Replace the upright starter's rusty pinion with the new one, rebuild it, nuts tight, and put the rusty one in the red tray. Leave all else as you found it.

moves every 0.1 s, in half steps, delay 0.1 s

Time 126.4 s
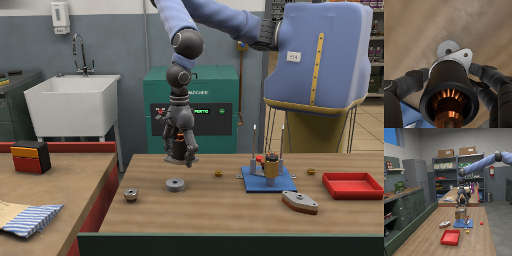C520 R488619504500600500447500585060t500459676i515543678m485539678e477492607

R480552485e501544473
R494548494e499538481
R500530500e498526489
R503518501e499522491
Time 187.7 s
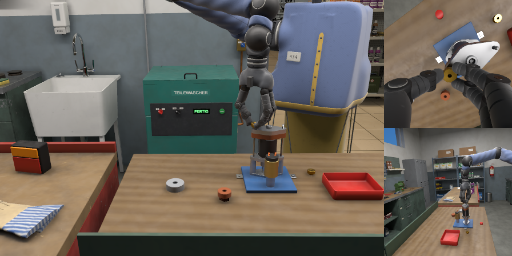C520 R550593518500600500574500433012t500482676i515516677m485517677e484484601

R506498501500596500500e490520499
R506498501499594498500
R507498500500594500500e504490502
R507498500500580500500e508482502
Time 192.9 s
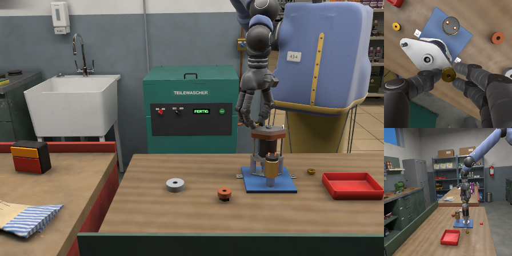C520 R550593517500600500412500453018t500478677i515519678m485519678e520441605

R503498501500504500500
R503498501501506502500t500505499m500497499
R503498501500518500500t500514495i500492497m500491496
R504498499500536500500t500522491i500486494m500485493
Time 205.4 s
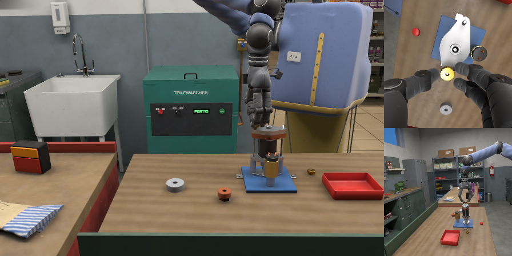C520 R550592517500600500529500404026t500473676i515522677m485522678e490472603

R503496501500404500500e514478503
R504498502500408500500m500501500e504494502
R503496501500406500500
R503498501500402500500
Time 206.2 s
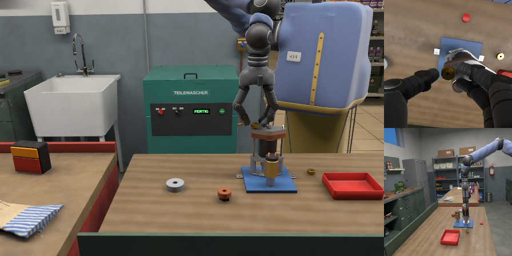C520 R550592517500600500600500504029t500473676i515525678m485525678e496464604

R503496501500396500500e521474503
R503498501500396500500
R503498501498396501500e523474502
R503498501498396501500
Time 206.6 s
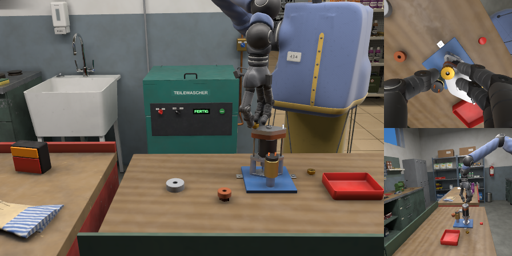C520 R550592517500600500563500578029t500473676i515525678m485525678e501458604

R503496501500396500500e526472502
R503498501500398500500
R503496501500396500500
R504498502500396500500e529474500
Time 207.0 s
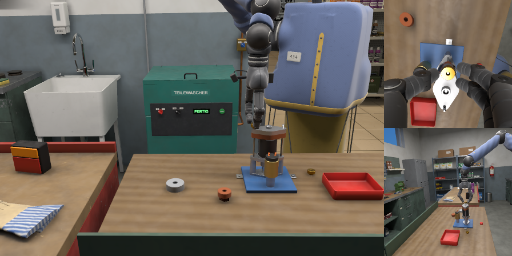C520 R550592517500600500502500600029t500473676i515525678m485525678e507452605

R503498501498396501500
R503496501498396501500
R503496501500396500500e532474498
R501498502500396500500
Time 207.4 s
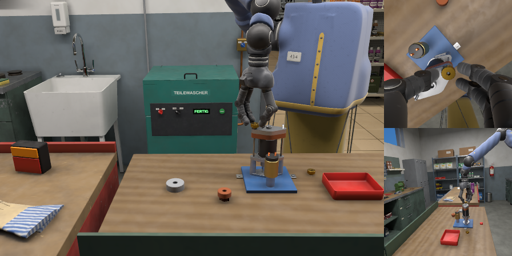C520 R550592517500600500426500568029t500473676i515525678m485525678e513446606

R503498501500396500500
R503496501500396500500e538478496
R503496501500396500500
R504496502498398501500
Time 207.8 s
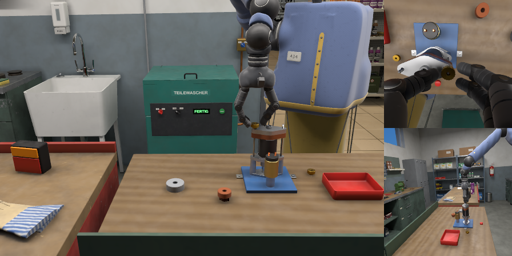C520 R550592517500600500400500499029t500473676i515525678m485525678e521440605

R504498502498430501500
R503498501500468500500
hold
hold
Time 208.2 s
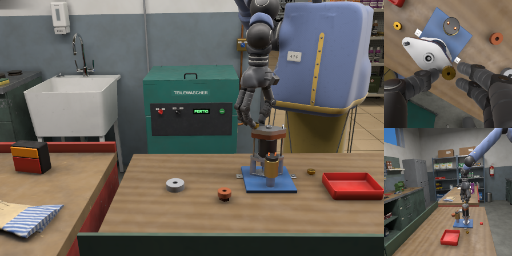C520 R550592517500600500413500450029t500473676i515525678m485525678e527436605

R503504501500504500500t500501500i500497500m500498500
R504510502t500504500i500495500m500495500e482518491
R503508501500504500500i500495500e473524492
R503502501500504500500t500504500i500495500m500495500e471522496
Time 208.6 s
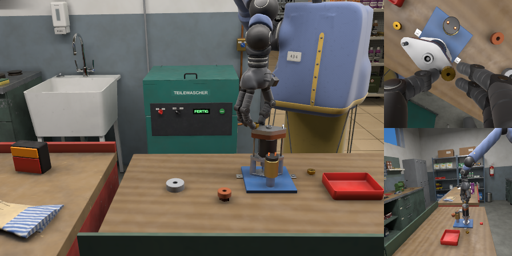C520 R550593517500600500413500451026t500474676i515523678m485524678e525438605

R503498501499504503500t500504500i500495500m500495500e473520496
R503498501499504503500t500499500i500495500m500495500e476520497
R504496499500504500500i500499500m500495500
R503498501500506500500m500495500
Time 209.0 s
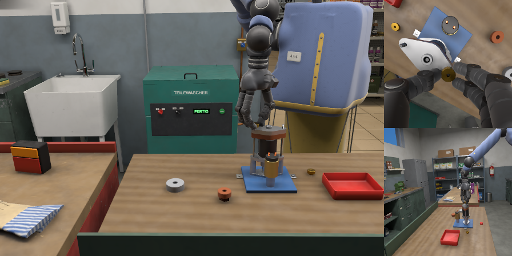C520 R550594517500600500411499454018t500477677i515518679m485518678e520441605

R503498501500516500500t500501500i500498500m500499500
R506498501500532500500t500510497i500491497m500494497
R506498501500564500500t500519493i500485494m500487494
R503498501500590500500t500522491i500483492m500483492
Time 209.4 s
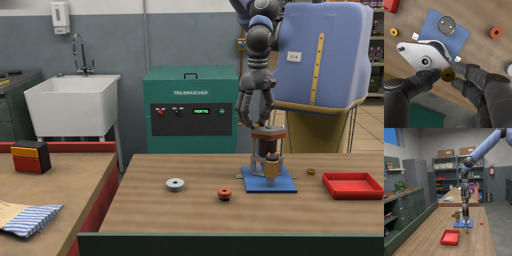C520 R550594517500600500406500465017t500476676i515517679m485516679e518443605

R503496501500602500500i500482492m500482492e464530497
R503496501500602500500t500521491m500482492
R503496501500602500500m500483493
R503496501500602500500e468532495
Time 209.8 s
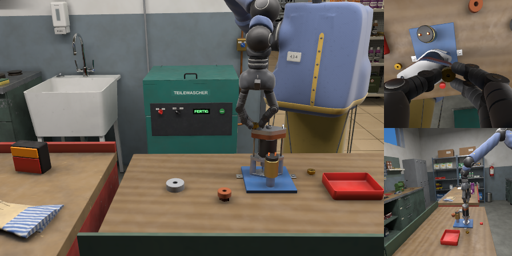C520 R550594517500600500406500533013t500479676i515515677m485515677e511448605

R503496501500602500500
R503496501500602500500
R504496502500602500500e472530497
R504496502500602500500
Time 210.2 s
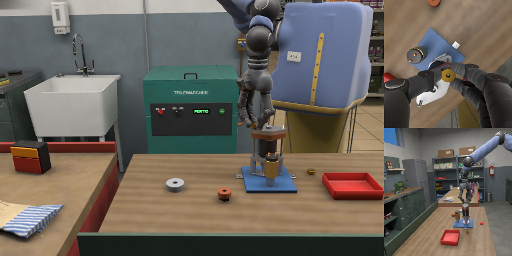C520 R550594517500600500444500583013t500479676i515514677m485515677e504455604

R504494502500602500500
R503494501500602500500e475532495
R503496501500600500500
R504494502500600500500e479530495
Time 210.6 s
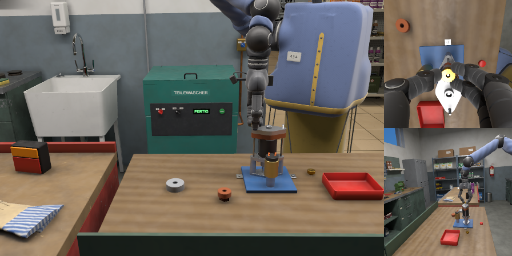C520 R550594517500600500524500597013t500479676i515514677m485514677e499461604

R504496502500602500500
R504496502500602500500e482528495
R506494501500600500500
R506494501500600500500e482528495
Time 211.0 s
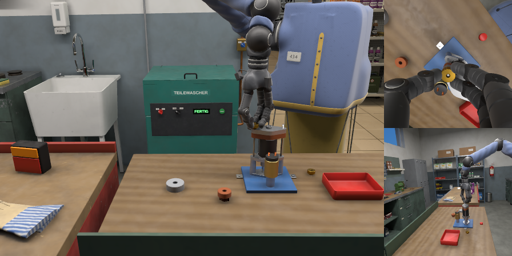C520 R550594517500600500577501563013t500479676i515514677m485514677e494467603

R504494499500602500500
R503494501500602500500e483528497
R504494499499602498500
R504494499499602498500e484526498
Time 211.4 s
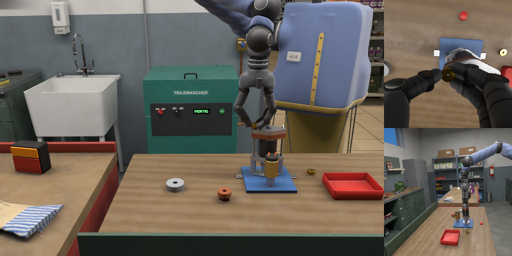C520 R550594517499600500599501486013t500479676i515514677m485514678e491472602

R503494501500600500500
R504494499500602500500
R504494499500602500500e487528495
R504494499500602500500t500522490i500485494
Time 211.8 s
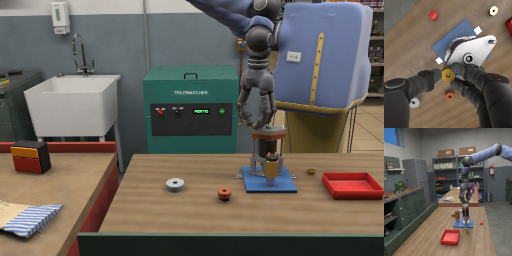C520 R550594517500600500565500424013t500479676i515514677m485514678e488478602

R504494499500602500500e491520497
R504494499499602498500
R503494501500580500500
R503494501500542500500
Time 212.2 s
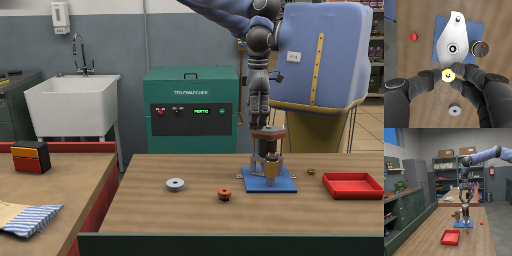C520 R550594517500600500505500400013t500479676i515514677m485514678e486482601

hold
hold
R504492499500498500500t500517493i500489496m500487495e506488501
R504490499500496500500t500506498i500496499m500496498e511474505
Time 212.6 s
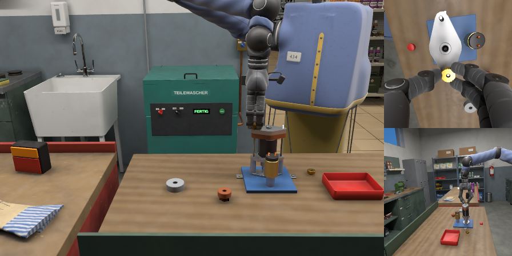C520 R550594517500600500478500402013t500479676i515514677m485514678e485484601

R504486499500492500500t500499500i500501500m500501500e513470505
R503484501500484500500t500498500i500502500m500502500e512472507
R503488501500454500500t500497500i500503500m500503500e512474507
R503494501500420500500t500496500i500505500m500504500e512476504
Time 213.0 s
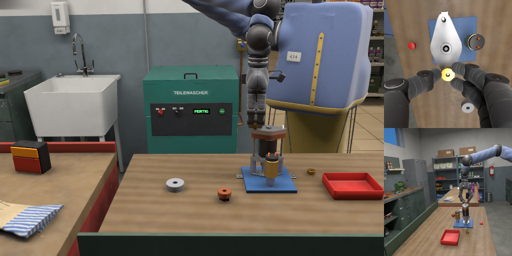C520 R550592517500600500484500401016t500477676i515515678m485516678e488478602

R503498501500404500500i500508500m500508500
R503498501498402501500t500499500i500507500m500507500
R503500501498400501500e514478503
R501498502501400502500i500503500
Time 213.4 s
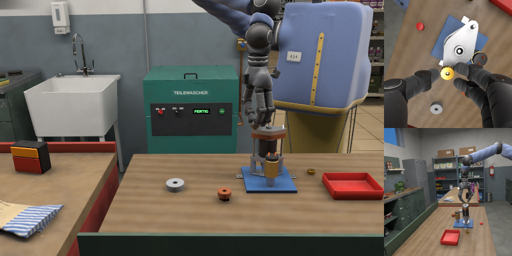C520 R550592517500600500545500411026t500474676i515522678m485523678e490473603

R504496502501400502500
R503498501500404500500t500499500
R503498501500408500500
R503498501500408500500
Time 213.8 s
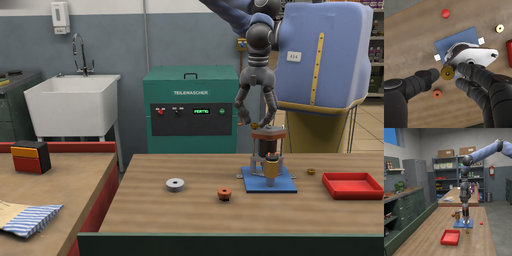C520 R550592517500600500593500462028t500474676i515525678m485525678e493468603

R506496501498404501500
R506496501498400501500
R503498501501398502500e519476499
R503498501501396502500
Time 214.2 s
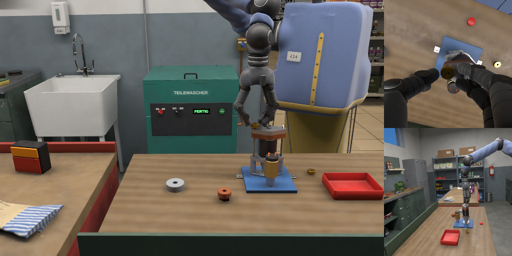C520 R550592517500600500595500530029t500473676i515525678m485525678e495465604

R503496501500396500500e521472503
R503498501500396500500
R501496502498396501500
R503498501498396501500e523476502
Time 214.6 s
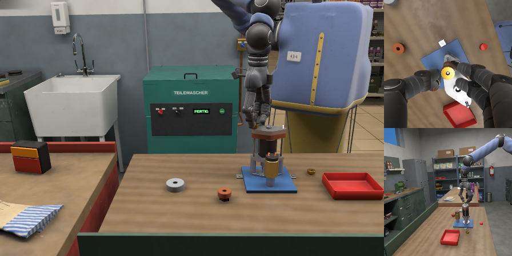C520 R550592517500600500549500587029t500473676i515525678m485525678e500458604

R503496501500398500500
R503498501500396500500e529472500
R503498501500396500500
R503496501500396500500
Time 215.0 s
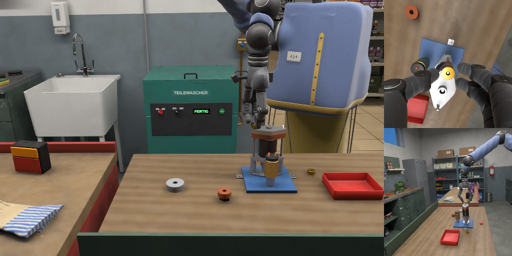C520 R550592517500600500476500597029t500473676i515525678m485525678e506452605

R503496501500396500500e531476499
R503498501498396501500
R504498502498396501500
R503496501500396500500e534476496
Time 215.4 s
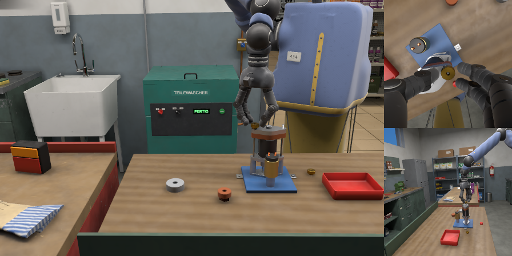C520 R550592517500600500416500554029t500473676i515525678m485525678e513446605

R503498501500396500500
R503498501500398500500
R504498502500398500500e538478496
R503496501500424500500
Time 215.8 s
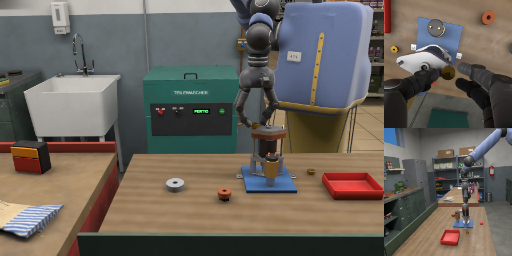C520 R550592517500600500400500492029t500473676i515525678m485525678e520441605

hold
R503498501500492500500
hold
hold
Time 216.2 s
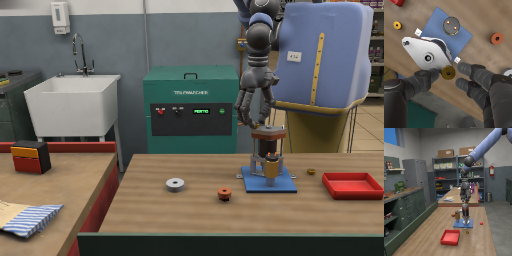C520 R550592517500600500413500451029t500473676i515525678m485525678e524438605

R506504501498502501500i500499500m500499500e487512495
R506510501498504501500t500504500i500496500m500495500e477520491
R503508501500504500500e482518491
R500502500500504500500i500496500m500495500e490512492
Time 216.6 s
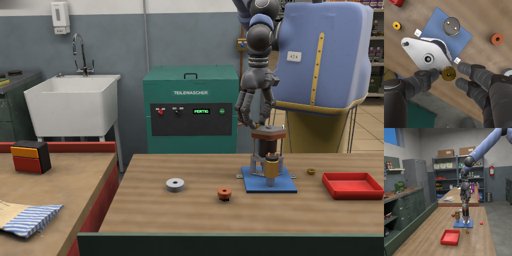C520 R550593517500600499413500451028t500474676i515524678m485524678e523439605

R503496501500504500500t500504500i500496500m500495500e495506496
Rt500499500i500496500m500495500e496506498
R503498501500504500500i500496500m500495500
R503498501500506500500i500496500m500499500
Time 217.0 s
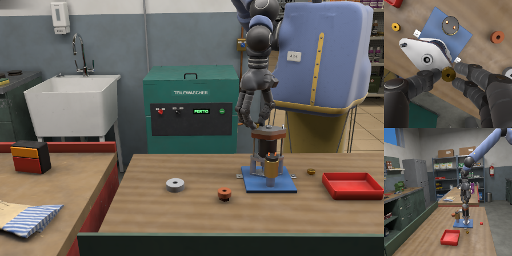C520 R550594517500600500411500454019t500477676i515519678m485518678e521440605

R503498501500516500500t500504499i500498499m500497499
R506498501500534500500t500513496i500492497m500490496
R504498502500564500500t500521492i500486494m500484493
R503498501500590500500t500520492i500485494m500483493
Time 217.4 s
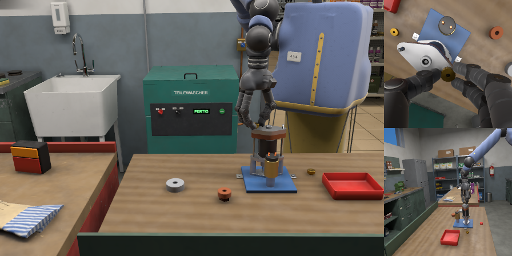C520 R550594517500600500406500465017t500477676i515517678m485517678e520441605

R503496501500604500500t500516494i500487495m500485494e465530495
R503496501500608500500t500519492i500485494m500483493
R503496501500606500500t500522491i500484494m500482493
R503496501500602500500e468532495
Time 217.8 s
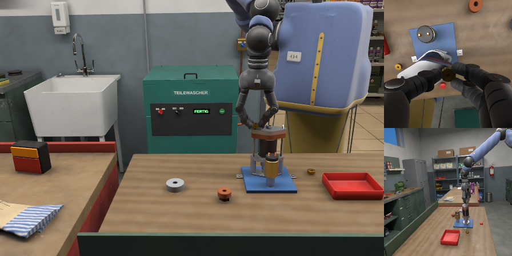C520 R550594517500600500406500534014t500479676i515515677m485515678e512447605

R503496501500602500500i500485494
R504496502500602500500
R504496502500602500500e472532495
R503496501500600500500
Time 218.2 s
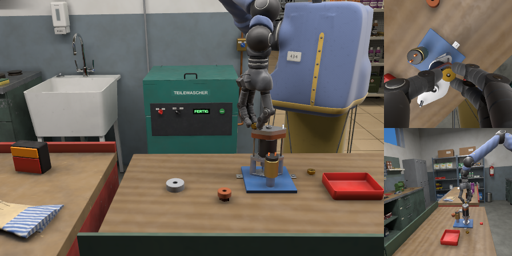C520 R550594517500600499454500589013t500479676i515515677m485514678e505453605

R504496502500600500500e477530494
R504496502500602500500
R504496502502602499500e477532494
R504496502502602499500
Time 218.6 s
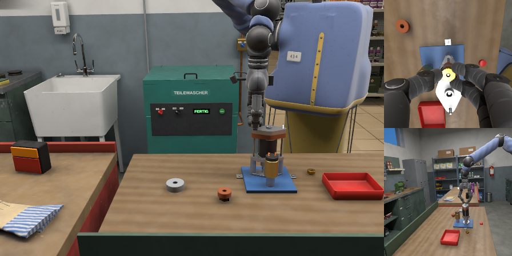C520 R550594517500600499525501597013t500479676i515515677m485514678e500459604

R504496502500602500500e479530495
R504496502500600500500
R504496502500602500500e479532495
R504496502500602500500
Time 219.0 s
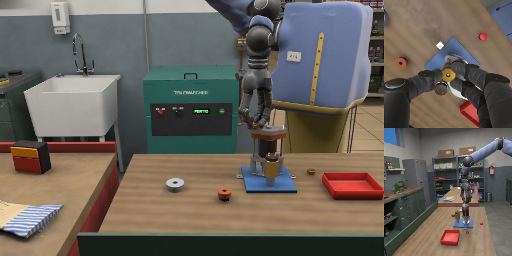C520 R550594517500600500583501555013t500479676i515515677m485514678e495465603

R506496501500602500500e482528495
R506496501500600500500
R506496501500602500500e485526496
R506496501499602498500
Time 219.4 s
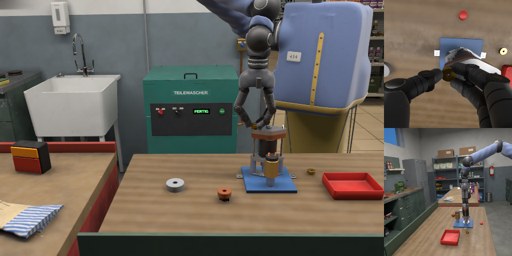C520 R550594517499600500600501494013t500479676i515515677m485515678e492471602

R506496501499602498500
R504496499500602500500e485528496
R504496499500602500500
R506496498500602500500e488524496
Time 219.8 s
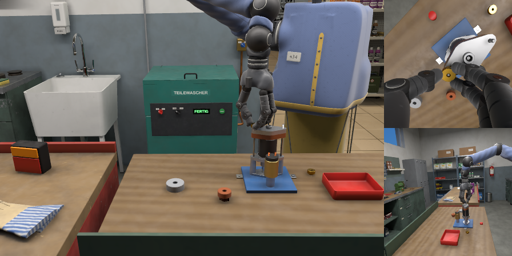C520 R550594517500600500563500422013t500479676i515515677m485515678e488476602

R504496499499600498500
R504494499499602498500e488524496
R504496499500576500500
R504496499500536500500
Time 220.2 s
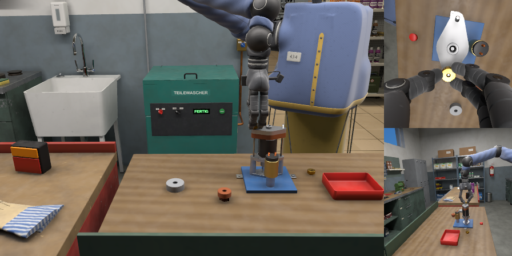C520 R550594517500600500495500400013t500479676i515515677m485515678e486481601

R504494499500510500500
hold
Rt500520491i500486494
Rt500510497i500493498m500492497e501496502
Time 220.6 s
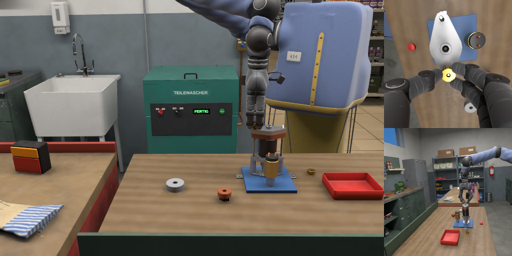C520 R550594517500600500478500403013t500479676i515515677m485515678e486482601

Rt500499500i500501500m500501500e505486504
R504492499t500498500i500502500m500502500
R504494499t500498500i500503500m500503500
Rt500497500i500504500m500503500
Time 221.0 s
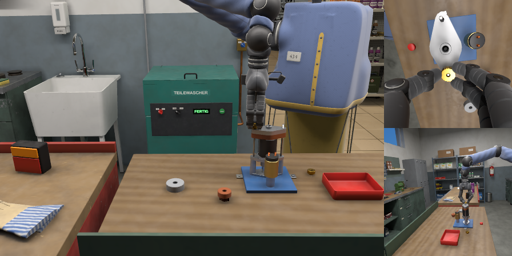C520 R550593517500600500478500402017t500477676i515517678m485517679e487480601

Rt500495500i500507500m500509500
Rt500494500i500507500
Rt500498500m500506500
R503494501t500499500i500504501m500503500e502492503
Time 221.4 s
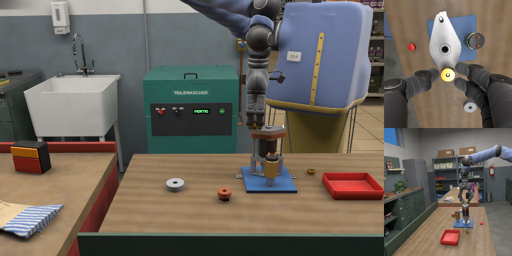C520 R550593517500600500478500402028t500472676i515522677m485524678e487480601

R503478501e514468510
R506460501500492500500e524446515
R516448502498468501500i500501500e526444514
R531446503500444500500e529452507
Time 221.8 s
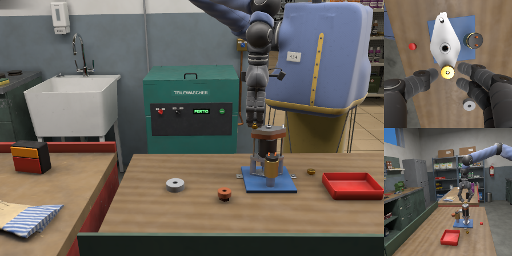C520 R550590517500600500480500402032t500471676i515526678m485526679e490473603

R557456502500430500500e536460493
R582470503500426500500e546466479
R599488503501424502500e551474465
R603504506501424502500e551484458
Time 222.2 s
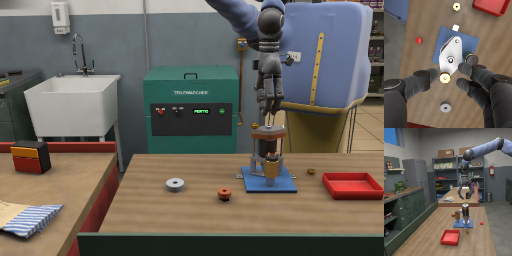C520 R561581518500600500526500403033t500471676i515527678m485527679e498463602

R600520505500426500500e549494455
R595534506500426500500e541508450
R591548506502424499500e536528442
R583558505502426499500e535532440
